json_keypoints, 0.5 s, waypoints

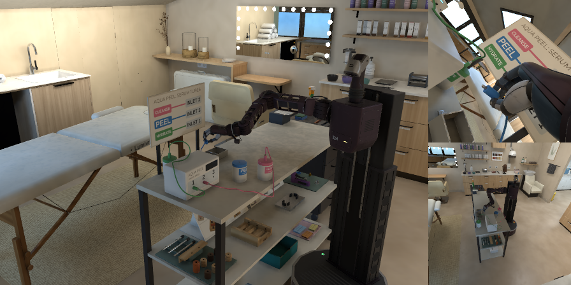R 559 -474 1023, 40 -54 -74, 72 -32 62, 8, tips 13 31 103, 20 53 105, 5 51 104, -9 35 47, -18 35 43. Base. Camera 1526 1109 1713, -50 -79 -35, -84 54 0
{"arm": {"points": [510.5, -410.0, 1112.0, 548.5, -470.0, 1014.3, 568.6, -479.0, 1031.7], "thumb": [13.2, 31.0, 103.2], "index": [20.3, 52.6, 105.2], "middle": [5.0, 50.7, 104.4], "ring": [-8.5, 35.4, 47.1], "little": [-18.3, 35.1, 42.6]}, "base": [0.0, 0.0, 0.000]}

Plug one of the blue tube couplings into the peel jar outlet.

{"arm": {"points": [510.5, -410.1, 1111.9, 551.4, -471.4, 1016.7, 565.7, -477.8, 1029.0], "thumb": [14.9, 45.4, 97.8], "index": [18.3, 43.4, 101.9], "middle": [4.7, 44.6, 101.7], "ring": [-8.8, 34.8, 47.9], "little": [-18.0, 35.1, 42.4]}, "base": [0.1, 0.0, 0.000]}
